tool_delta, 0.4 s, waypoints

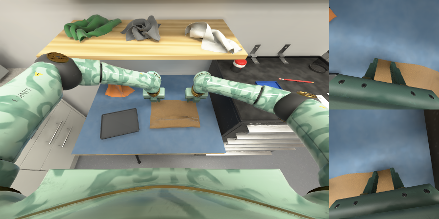R 166 542 405, -1 97 26, 100 1 1, 34. L -57 543 407, 0 97 26, 100 0 0, 35. Base. Head 0 58. Camera 1382, 0 85 53, 100 0 0

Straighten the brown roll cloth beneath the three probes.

R498500505 L499500505 B500500500
